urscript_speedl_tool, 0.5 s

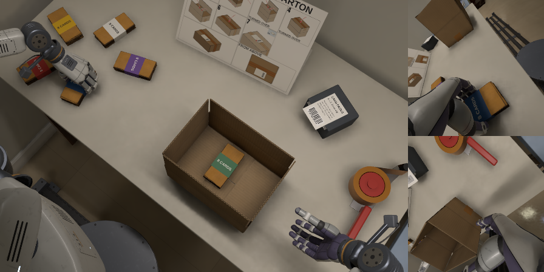R 230 1070 165, -78 21 60, 17 98 -12, 96, tips 15 -12 123, 21 105 125, 4 106 126, -13 107 122, -28 104 102. L -400 1297 628, -10 99 4, -90 -11 42, 60, tips 15 -10 125, 21 -85 125, 4 -85 125, -13 -84 122, -27 -83 110. Base. Camera 1317, 0 94 33, 100 0 0

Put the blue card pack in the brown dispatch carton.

speedl(in_tool([0.000, 0.000, 0.000, 0.00, 0.00, 0.00]), a=5) # right
rq_move(0) # right
set_thumb([0.000, 0.000, 0.000]) # right
set_index([0.000, 0.000, 0.000]) # right
set_middle([0.000, 0.000, 0.000]) # right
set_ring([0.000, 0.000, 0.000]) # right
set_little([0.000, 0.000, 0.000]) # right
speedl(in_tool([0.008, -0.058, -0.123, 0.00, 0.00, 0.03]), a=5) # left
rq_move(138) # left
set_thumb([0.000, -0.004, 0.000]) # left
set_index([0.000, 0.005, 0.000]) # left
set_middle([0.000, 0.006, 0.001]) # left
set_ring([0.001, 0.002, 0.000]) # left
set_little([0.001, -0.003, 0.000]) # left
set_base([0.000, 0.000, 0.000])
